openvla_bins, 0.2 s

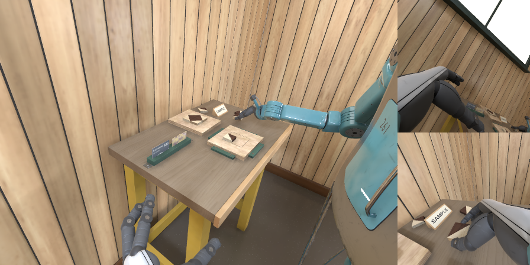R 204 -84 1050, -73 30 61, 49 -40 78, 25, tips 15 16 125, 15 70 125, 7 44 63. L -28 138 316, 30 -34 89, 86 50 -10, 96, tips 15 12 123, 21 -106 124, 4 -106 125. Base. Camera 476, 8 -87 -49

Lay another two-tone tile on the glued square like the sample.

128 131 115 131 103 115 28 128 128 128 128 128 128 128 128 128 128 128 128 128 128 128 255 128 128 128 128 128 128 128 128 128 128 128 128
